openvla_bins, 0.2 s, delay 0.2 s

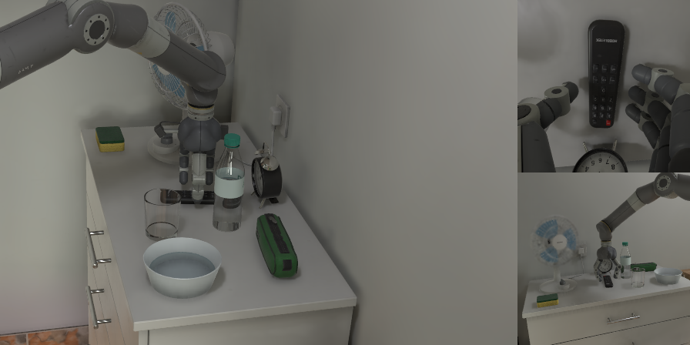R -145 28 2024, -7 90 44, -9 -44 89, 67, tips 0 -46 176, 30 44 178, 0 44 178, -30 44 178. Camera 967, 7 -90 -44

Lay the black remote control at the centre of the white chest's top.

117 110 102 128 128 128 119 128 128 128 128 128 128 128 128 128 128 128 128
